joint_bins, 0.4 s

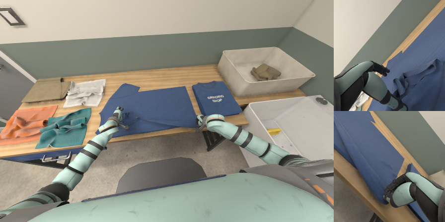R joints 4 47 -35 115 34 -74 71, 366 -258 850, -5 1 -100, 100 -1 -5, 0, tips 14 38 102, 17 50 105, 2 48 105. L joints 11 28 -30 92 -4 -44 65, 506 224 848, 39 0 -92, -92 0 -39, 81, tips 13 8 104, 18 -87 105, 3 -87 106. Torso joints 365. Base. Head -9 54. Camera 76 -11 1484, 55 -9 -83, -15 -99 0

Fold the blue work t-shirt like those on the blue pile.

132 129 127 126 133 126 128 0 128 128 128 128 128 128 128 128 128 130 127 128 124 127 130 128 255 128 128 128 128 128 128 128 128 128 128 128 128 128 128 128
